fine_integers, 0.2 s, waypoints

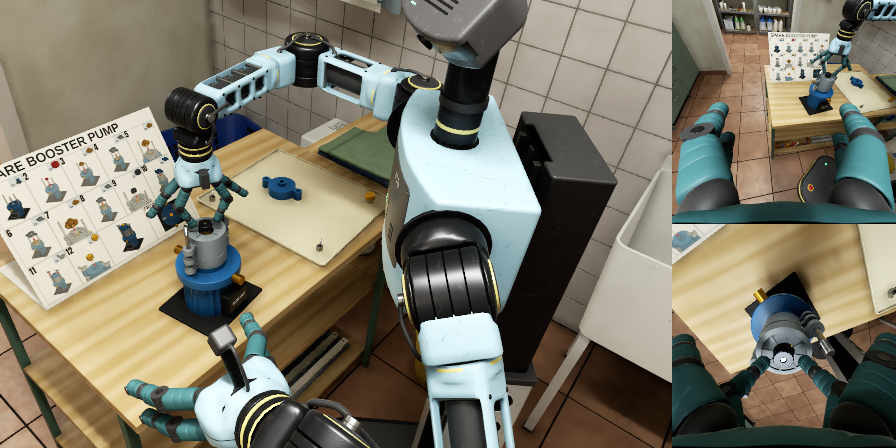R 467 -149 1007, 0 0 -100, -87 -50 1, 112, tips 18 -92 116, 19 93 115, -19 24 131, -19 -24 131. L 339 335 1183, 59 -68 -43, -73 -68 8, 112, tips 19 66 131, 19 -66 131, -19 -66 131, -19 66 131. Base. Camera 220 686 1670, -1 -78 -62, -100 -4 8
46664,-14874,100713,27134,-15720,-18,11170,1847,-9158,11556,1857,9288,11460,-1857,2448,13119,-1857,-2406,13083,33908,33459,118254,21422,-8629,13018,11170,1857,6612,13103,1857,-6615,13100,-1857,-6615,13100,-1857,6615,13100,0,0,0

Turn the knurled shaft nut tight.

47434,-13995,100765,30720,-6578,80,11170,1843,-9174,11542,1857,9308,11436,-1857,2437,13124,-1857,-2397,13089,33915,33477,118238,21419,-8640,13026,11170,1857,6612,13103,1857,-6616,13100,-1857,-6616,13100,-1857,6615,13100,3,10,2
